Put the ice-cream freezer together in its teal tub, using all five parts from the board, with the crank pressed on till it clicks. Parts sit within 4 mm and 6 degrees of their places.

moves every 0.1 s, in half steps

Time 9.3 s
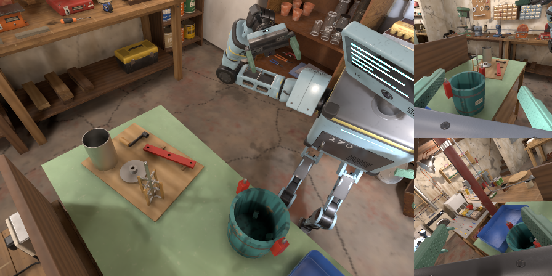C548 R553587397507511401407536497110e535650483 L632628327404509527529526592110e760636306

hold
B500499500
B499497502
B497494504
B496490506
B495486507
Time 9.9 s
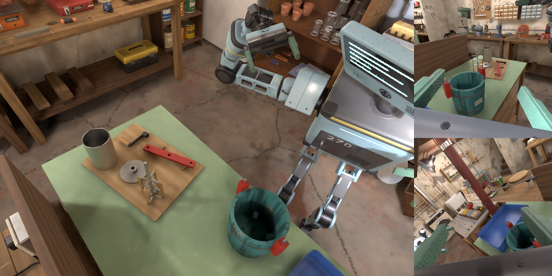C548 R552587398508511401407536496110e533650484 L631628329404509526528526592110e760636309

B494483509
B493481510
B492478512
B491476514
B491473515
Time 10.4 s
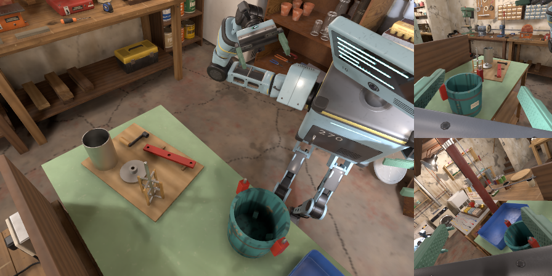C548 R546587402513511401407536492110e523650488 L628628336403509522524526593110e757636322

B490470516
B489468517
B488467519
B487465519
B487464520
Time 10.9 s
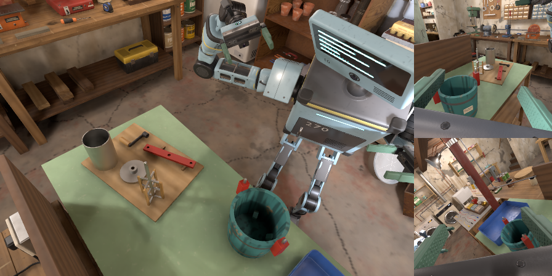C548 R536587409519511402408536486110e507650492 L623628349402509516518526595110e752636343

B487462521
B487462521
B486461521
B486461521
B486461522
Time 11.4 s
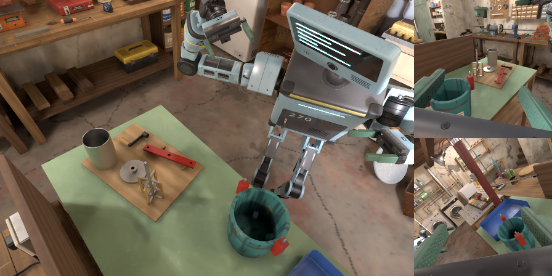C548 R524587416527511404409536479110e488650496 L615628363401509508510526596110e745636367

B487461522
B487461521
B487462521
B487464520
B487465519
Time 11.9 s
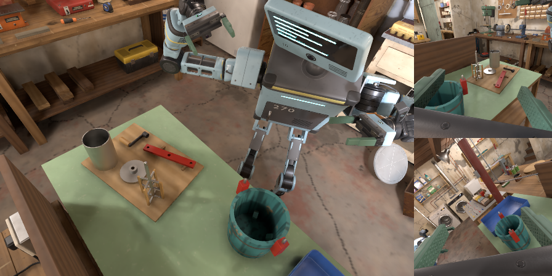C548 R511587421535511407411536471110e469650499 L606628376400509500502526596110e735636391

B488466518
B489468518
B490471517
B490473515
B491475513
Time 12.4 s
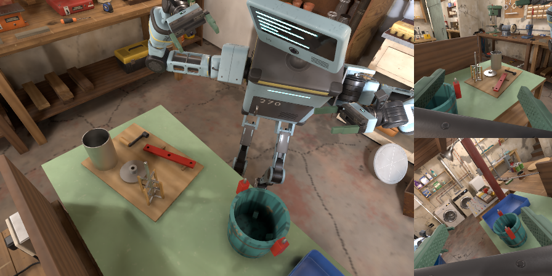C548 R500587425541511409413536465110e453650500 L598628386401509493496526596110e726636409

B492478512
B493481511
B494484509
B495487507
B496490505
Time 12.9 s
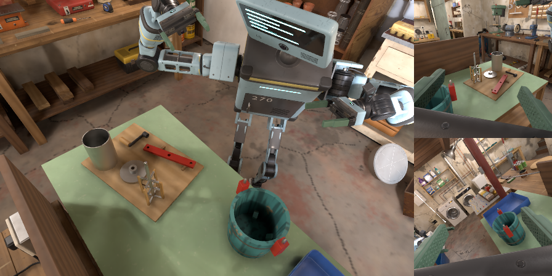C548 R494587427544511411415536462110e444650500 L593628392401509489492526596110e720636420

B498493504
B499496502
hold
hold
hold
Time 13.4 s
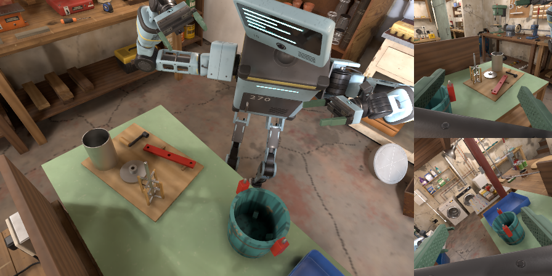C548 R492587427545511411415536462110e442650500 L592628392401509489491526596110e719636422

hold
hold
hold
R497500497
R491502492502502501500
R483506486504506501500
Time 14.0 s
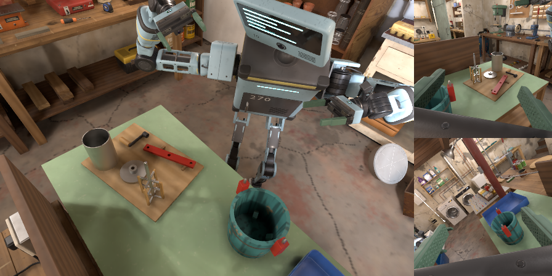C548 R491587426544512411414536463110e442650500 L592628393401509489491526596110e719636422

R476508482504508501500
R468512476506508500500e499500490
R462514472509510502500e497502490
R457518469509512503500e499496490
R450522467512514505500e498496494
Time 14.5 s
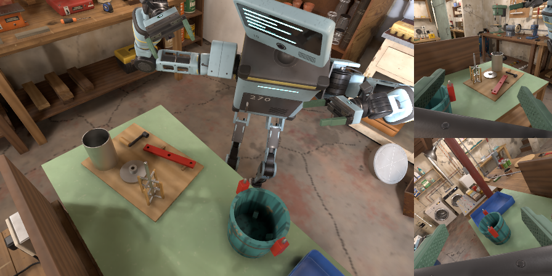C548 R481591419535519408411537474110e442650498 L592628393401509489491526596110e719636422

R445526464512516505500e498500494
R440532461514518504500e498500494
R434536461516520506500e498496492
R431540464518520505500e498494494
R429544465520520504500e497494490
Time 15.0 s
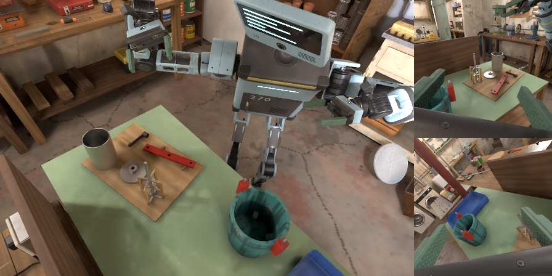C548 R463601409518534408407535495110e442649496 L592629393401509489491526596110e719636422

R426548468523522506500e500494492 Le498498501
R425550472523522508500e497494490
R424554477523522508500e498494492
R424556483525522507500
R426558489527522507500
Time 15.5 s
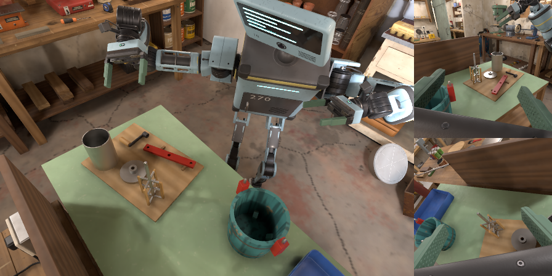C548 R443616403497555417406528521110e442648494 L592628393401509489491526596110e719635422

R428556496525522507500e499496496
R431556500525520507500e500492500 Le501498502
R433554505525520507500e499492498
R438548510525518507500e501496496 Le500508500
R443546513523518506500e501496496
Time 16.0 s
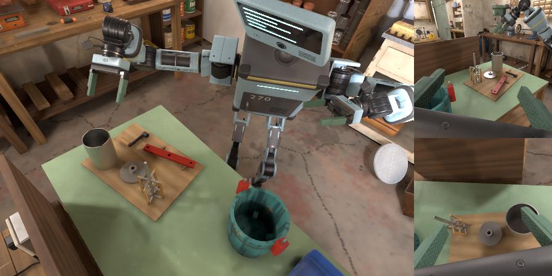C548 R425630404480572434411514543110e442646493 L592629393401509489491526596110e719636422

R449540517521516506500e500500494
R457536517520514504500e500498494
R461534516518514503500e499494498 Le501498502
R467528514516512504500e499496498
R473520514513508502500e499500496
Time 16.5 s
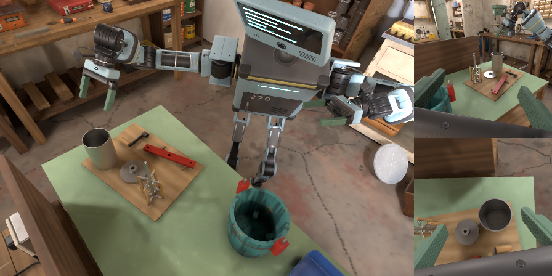C548 R414639408470581450417503555110e442645492 L592628393401509489491527596110e719636422

R481516512509506502500e501498498
R486512508507506502500e501498502 Le501500502
hold
R499500502
R500500500
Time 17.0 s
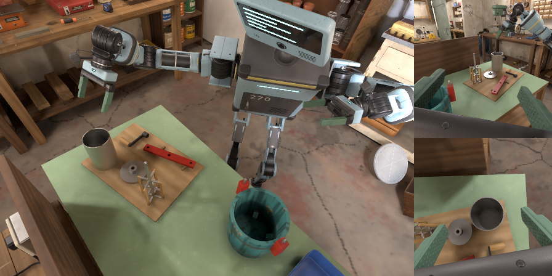C548 R411641410468583454419500558110e442645492 L592628393401509489491526596110e719635422

hold
hold
R500518500
R499540498
R499562496
R499576496
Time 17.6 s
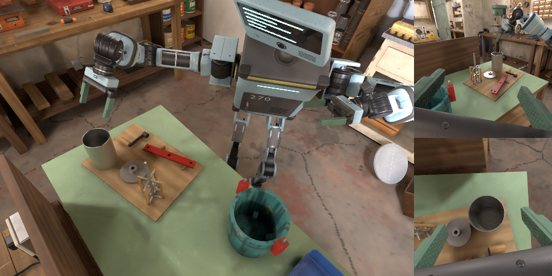C548 R411649409468583454419500558110e442645497 L592628393401509489491526596110e719635422

R497580497
R496574495
R496558493
R496540495e498506507
R499522498
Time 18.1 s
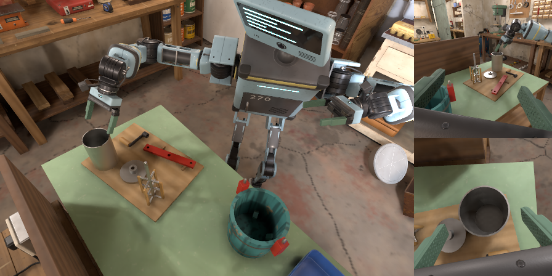C548 R410666408468583454419500558110e443644504 L592629393401509489491526596110e719636422

hold
R500500500
hold
R499502498
R494514493
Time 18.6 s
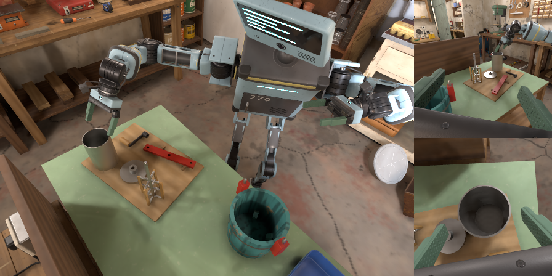C548 R410667407468583454419500558110e443645505 L592628393401509489491526596110e719636422

R488528487500498500500
R486542481
R485548477
R485546479
R487540483
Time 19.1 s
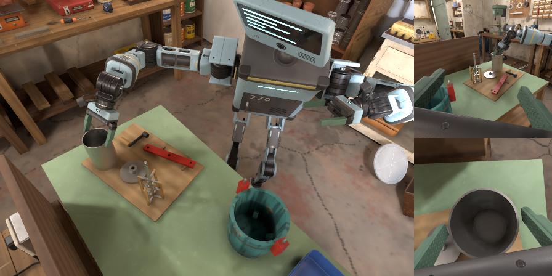C548 R406679402468583454418500557110e443646501 L592628392401509489491526596110e719636422

R490532488
R493524492
R496512495
hold
hold
R500498500500500500460
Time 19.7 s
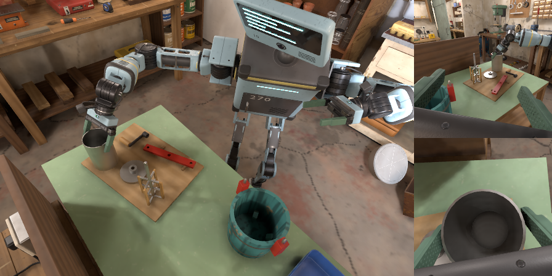C548 R405683400468583454418500557110e442647499 L592628393401509489491526596110e719636422

R500500500500500500460
R500500500500500500460
R500500500500500500490
R500500500500500500490
R500500500500500500490
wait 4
R504478499
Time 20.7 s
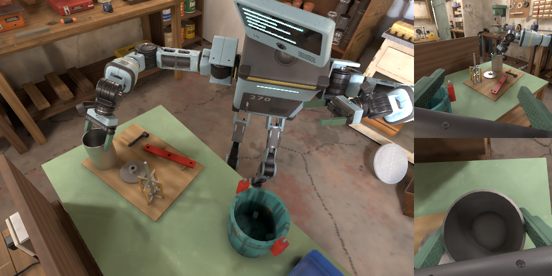C548 R405683400468583454418500557100e442647499 L592628393401509489491526596110e719636422

R510454497
R533436490500496500500
R557432483500494500500
R577434477498494501500
R586436474498492501500
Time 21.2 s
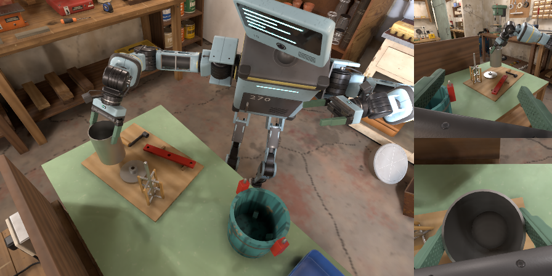C548 R418666396470583453416500554100e442648495 L592628392401509489491526596110e719636422

R590436473500490500500
R590436473500490500500
R590438473498492501500e502494443
R590438473498492501500e506494438
R593436474498492501500e510492428
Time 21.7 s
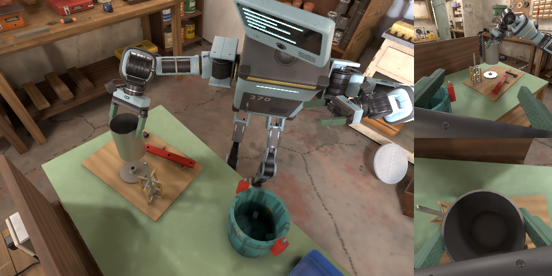C548 R443650389474583451412500547100e442648480 L592628393401509489491526596110e719636422

R590440473499492498500e514488427
R590440473499490498500e519482423
R590438473500490500500e521462431
R592438473500490500500e525444443 Le500500500
R590438473498492501500e527434452
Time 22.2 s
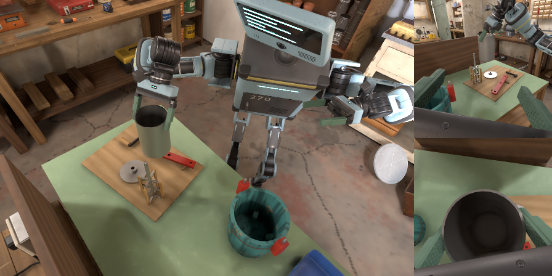C548 R467633382479583449408500539100e448639461 L592629392401509489491526596110e719635422

R591448469498492501500e531432457
R594452464498490501500e536428460
R594460457500490500500e542432458
R594466451500492500500e551444447
R592476445500492500500e555462440
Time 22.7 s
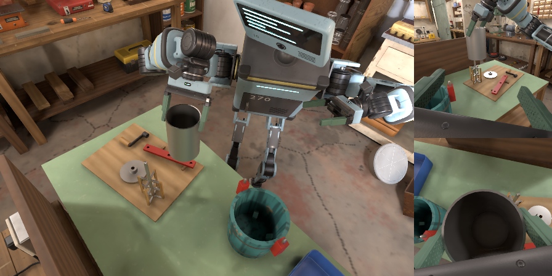C548 R493623370482583447405500532100e458622448 L592629393401509489491526596110e719636422

R592484439498490501500e559472439
R591492435498490501500
R589498436500492500500
R589498436500492500500
R589498434498492501500
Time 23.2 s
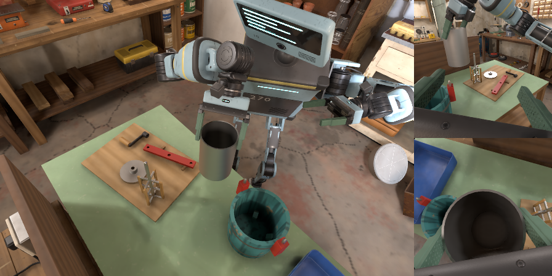C548 R517621352487583446403500524100e477616431 L592628392401509489491526596110e719636422

R589498434498490501500
R589498436500490500500
R587498436500492500500
R587498434498492501500
R585504435498490501500
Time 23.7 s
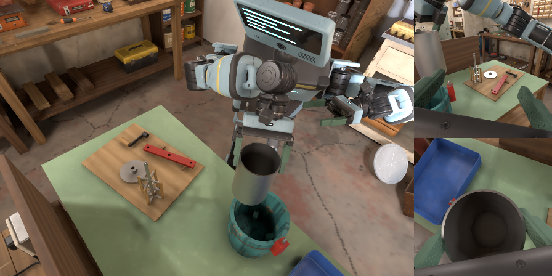C548 R541622333491583445401500515100e502613418 L592628392401509489491526596110e719636422

R580516441498490499500
R553548461498492499500
R522574483500492500500
R501572496
R496550501500498500500
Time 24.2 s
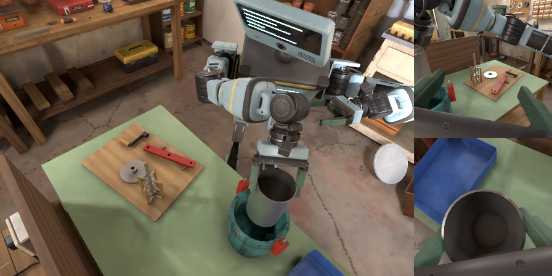C548 R551637326495583444400500509100e511620413 L591629392401509489492526596110e719636422

R499526502
hold
R501498502
hold
R501502502
R499522502
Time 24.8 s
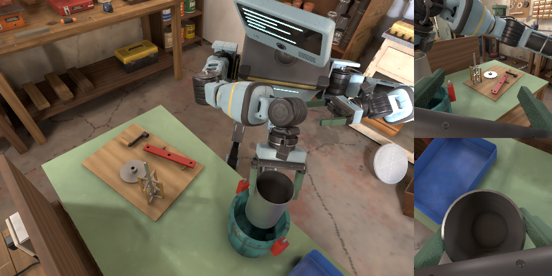C548 R551639326495583444400500509100e508622413 L592628392401509489491526596110e719636422

R497546503
R496570501
R499586502
R501594502
R501590502
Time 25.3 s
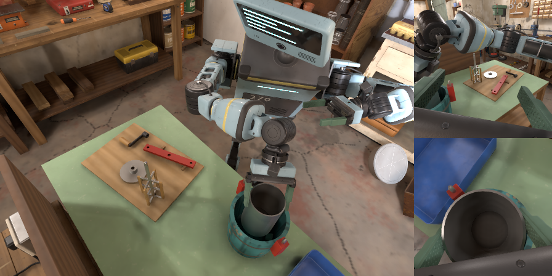C548 R550659326495583444400500509100e502632412 L592629392401509489491526596110e719636422

R501578502
R501564502
R501550502
R501544502
R500538500
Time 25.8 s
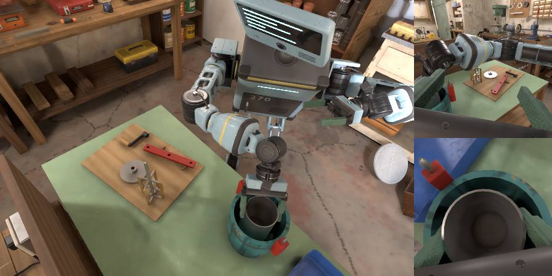C548 R550677327495583444400500509100e499642411 L592628392401509489491526596110e719636422

R500534500
R501520502
hold
hold
hold
